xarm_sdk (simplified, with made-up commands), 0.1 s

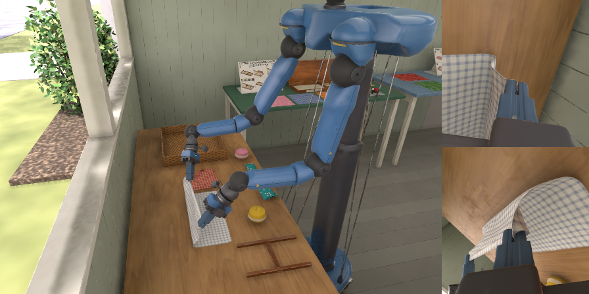R 606 -83 122, 18 64 -75, -55 -57 -62, 2. L 598 235 121, 64 0 -77, 77 1 64, 2. Base. Camera 700 1114 929, -18 -86 -48, -98 21 -2
right.set_servo_cartesian([605.7, -82.8, 121.7, -140.4, 14.5, -32.2])
right.set_gripper_position(15)
left.set_servo_cartesian([598.4, 235.4, 120.9, 139.9, 0.5, 90.1])
left.set_gripper_position(16)
base.move(0.0, 0.0, 0.0)

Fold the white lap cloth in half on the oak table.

right.set_servo_cartesian([592.6, -85.9, 121.5, -140.9, 11.7, -26.3])
right.set_gripper_position(26)
left.set_servo_cartesian([584.9, 237.5, 121.6, 139.9, 0.2, 90.4])
left.set_gripper_position(40)
base.move(0.0, -0.2, 0.0)
